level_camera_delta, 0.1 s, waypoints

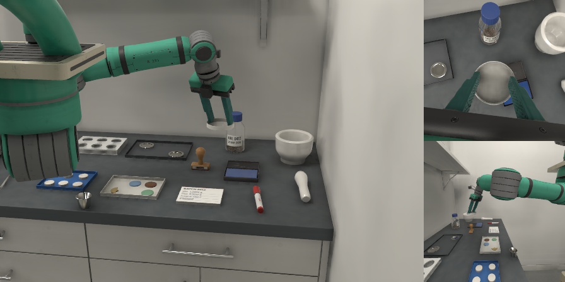R 27 469 1381, 20 91 36, 87 0 -49, 59. Camera 644, 0 37 93, 100 0 0

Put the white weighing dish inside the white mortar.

R577500521501504499505
